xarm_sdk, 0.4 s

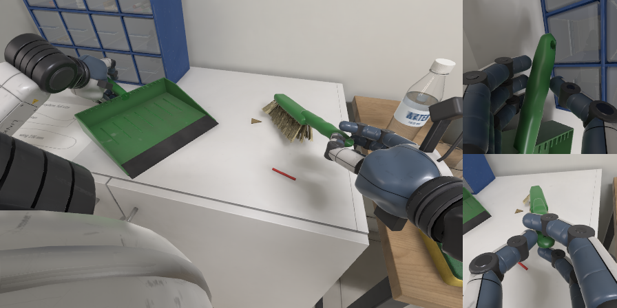R 599 219 896, 34 90 -28, 91 -39 -14, 16, tips 0 -11 145, 23 -8 141, 0 22 147, -23 3 147. L 320 728 840, 39 73 -56, 60 27 76, 21, tips 0 20 144, 23 -18 146, 0 -19 146, -23 -12 146. Camera 307 71 1129, 36 63 -69, 86 -50 0
right.set_servo_cartesian([598.8, 219.0, 895.6, -153.4, -71.6, 41.3])
right.set_gripper_position(106)
right.move_thumb(0.0, -11.4, 144.6)
right.move_index(23.0, -8.0, 141.4)
right.move_middle(0.0, 21.9, 146.8)
right.move_ring(-23.0, 2.9, 147.2)
left.set_servo_cartesian([320.2, 727.5, 839.8, 126.7, -19.6, 138.0])
left.set_gripper_position(144)
left.move_thumb(0.0, 19.8, 144.4)
left.move_index(23.0, -18.1, 146.1)
left.move_middle(0.0, -19.2, 146.0)
left.move_ring(-23.0, -12.0, 145.8)

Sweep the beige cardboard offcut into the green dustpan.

right.set_servo_cartesian([599.6, 218.5, 893.8, -154.3, -71.6, 41.8])
right.set_gripper_position(7)
right.move_thumb(0.0, 6.6, 135.9)
right.move_index(23.0, -7.2, 141.4)
right.move_middle(0.0, -6.9, 133.9)
right.move_ring(-23.0, 2.0, 146.6)
left.set_servo_cartesian([320.3, 727.4, 840.0, 126.4, -19.5, 138.1])
left.set_gripper_position(46)
left.move_thumb(0.0, 13.7, 142.3)
left.move_index(23.0, -15.4, 145.7)
left.move_middle(0.0, -14.8, 144.7)
left.move_ring(-23.0, -8.7, 144.5)
